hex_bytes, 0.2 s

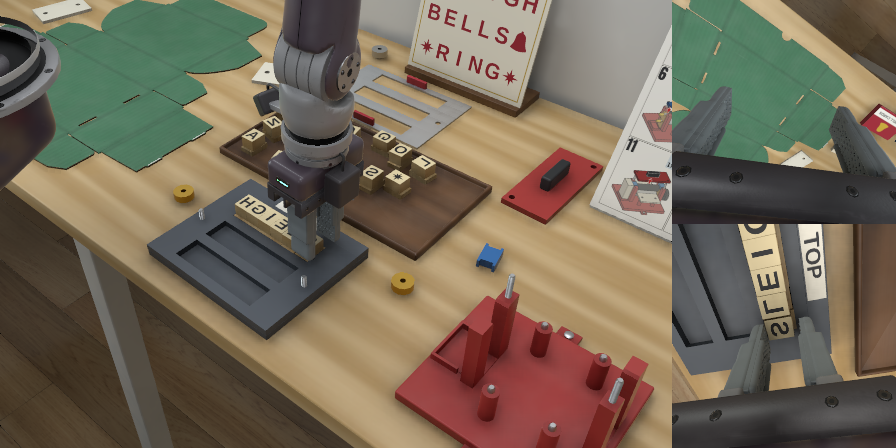R -28 555 610, -3 100 4, 67 -1 74, 30. L -503 344 932, 0 100 0, -95 0 30, 94. Base. Camera 1396, -1 66 75, 100 1 0

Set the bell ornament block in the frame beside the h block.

85888A7668137BC7DAAE68047FF7FE800800800000800800800
